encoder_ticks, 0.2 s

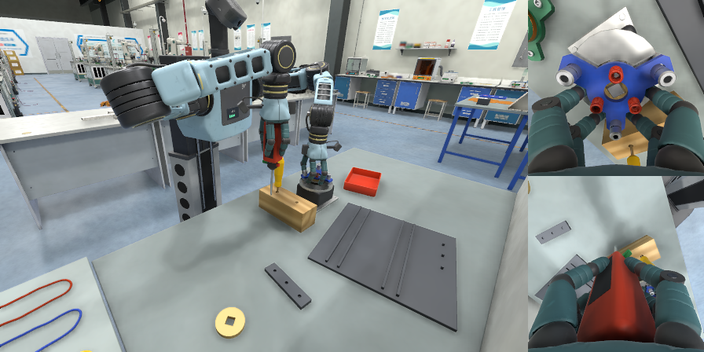R joints 108 65 -86 125 -71 102 112, 369 -224 256, 0 1 -100, -65 76 1, 16, tips 19 -15 129, 19 17 130, -19 19 131, -19 -17 130. L joints 103 11 -112 92 -75 70 25, 432 -17 95, -3 -2 -100, 63 -77 0, 55, tips 18 35 131, 19 -36 131, -19 -17 131, -19 17 131. Torso joints 669. Base. Camera 612 -778 476, -39 81 -44, 90 44 2
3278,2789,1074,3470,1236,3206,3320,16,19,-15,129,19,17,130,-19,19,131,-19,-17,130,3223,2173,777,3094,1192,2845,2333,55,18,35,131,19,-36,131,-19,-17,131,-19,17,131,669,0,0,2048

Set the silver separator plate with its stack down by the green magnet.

3279,2790,1075,3470,1238,3208,3321,1,18,12,114,19,-24,101,-18,-24,101,-18,24,100,3243,2174,786,3105,1197,2862,2342,40,18,20,128,19,-11,126,-19,5,121,-19,-5,121,670,0,0,2048
